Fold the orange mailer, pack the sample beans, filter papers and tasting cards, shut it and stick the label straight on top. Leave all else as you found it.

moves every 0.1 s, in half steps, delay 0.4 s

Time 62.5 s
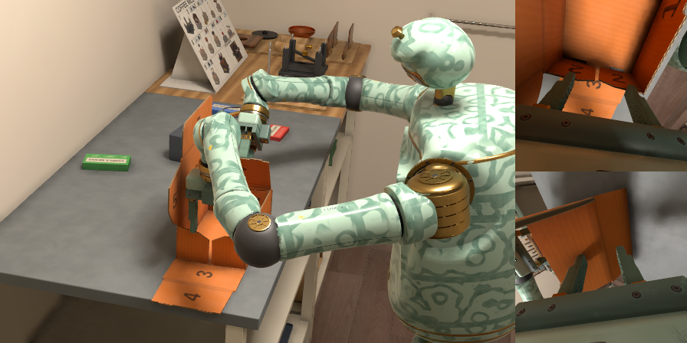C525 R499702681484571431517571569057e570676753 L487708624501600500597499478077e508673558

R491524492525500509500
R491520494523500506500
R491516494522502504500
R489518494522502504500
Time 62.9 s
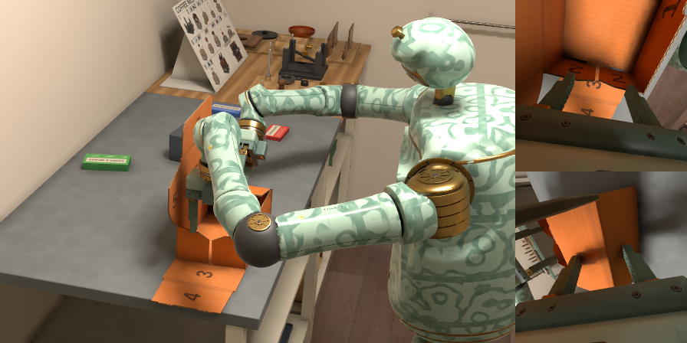C525 R498708675481574435516568572064e567678751 L487708624501600500597499478076e508673558

R487520495529504506500
R485522495536504505500
R484520497531504506500
R486516497523504506500
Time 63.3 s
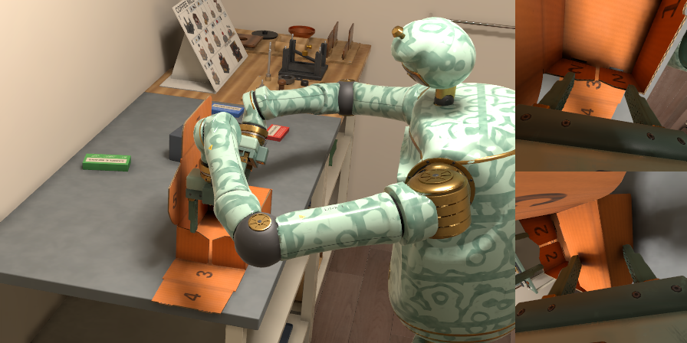C525 R497711674477582448514556582064e564675749 L487708624501600500597499478077e508673558

R488516498519504506500
R488514498519504506500
R488514500519504506500
R488512500519504506500
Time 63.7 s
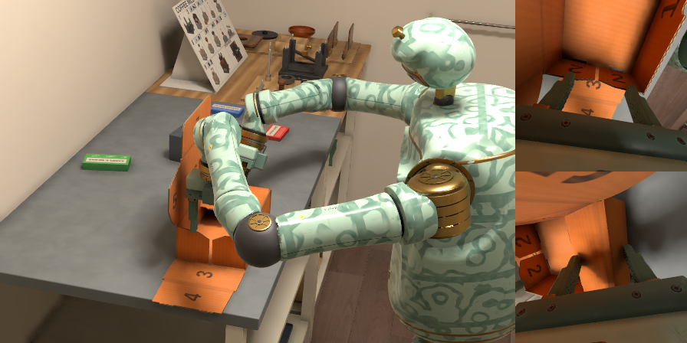C525 R495714674473591469515536592064e557671745 L487708624501600500598499478077e508673558

R488512500519506506500
R488512500521506506500
R487514502527508507500
R489516502531510506500
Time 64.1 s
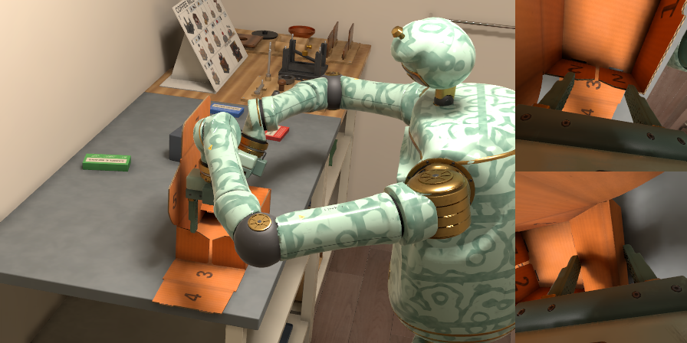C525 R494716674469593483517523596064e553668741 L487708624502600500598498478077e508673558

R492512500522508504500
R494506501
hold
hold
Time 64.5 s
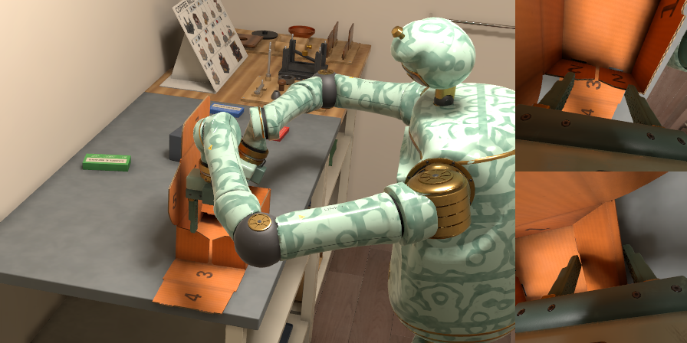C525 R492718674465594502522506597064e547665734 L487708624502600500598498478077e508673558

R498512510500500500490
R501518518500500500490
R502520521500500500473
R501514516
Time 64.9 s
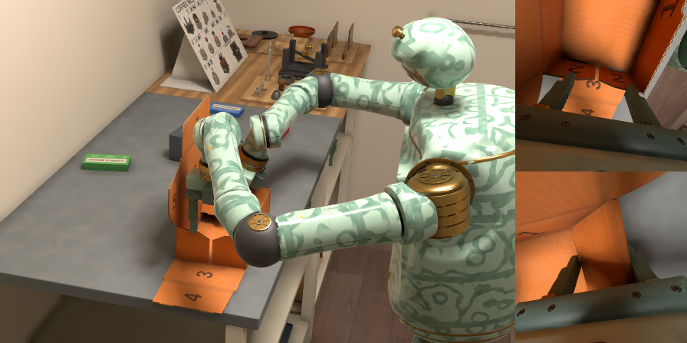C525 R492719674464593509524500597065e546665732 L487708624502600500597498478077e508673558

hold
R500504502500502498500
hold
R498500502500500500497
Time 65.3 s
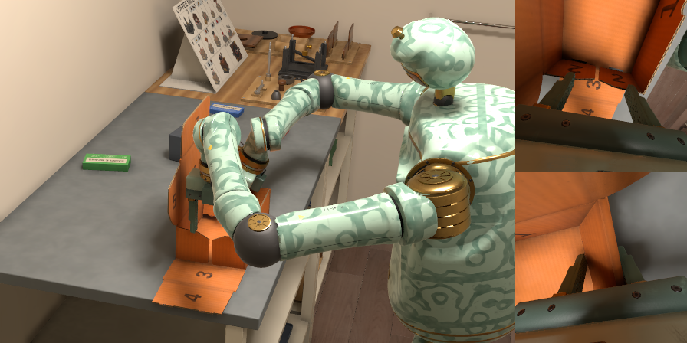C525 R492722677463593508523501597034e549667735 L487708624501600500597499478077e508672558

R498500502502500500490
hold
R498502498500500500507 L498502500500500500500
hold
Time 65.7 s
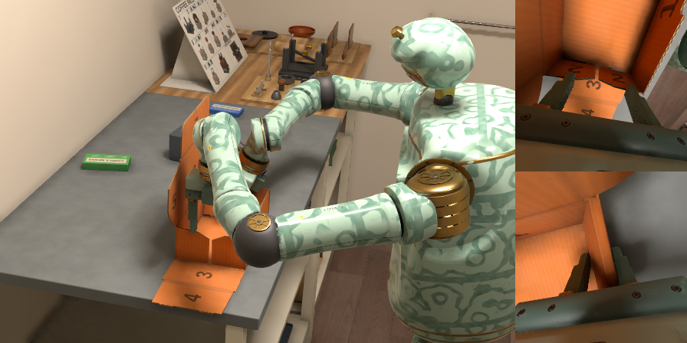C525 R492722677464593508524501597032e549667736 L487708624502600500597498478077e508672558

hold
hold
hold
hold
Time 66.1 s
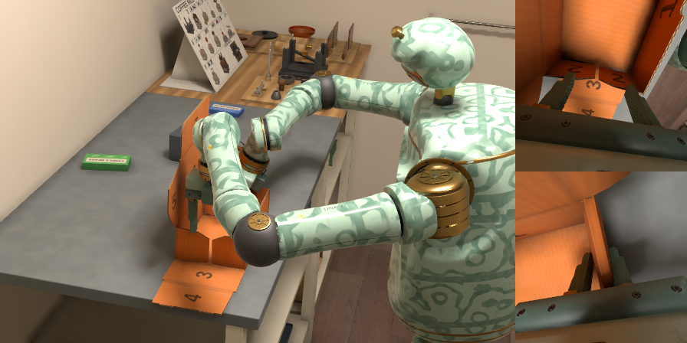C525 R492722678464593508524501597025e549667736 L487708624503600500597497477076e508672558

R500500500
R500500500502502500500
hold
R500500500502500500500
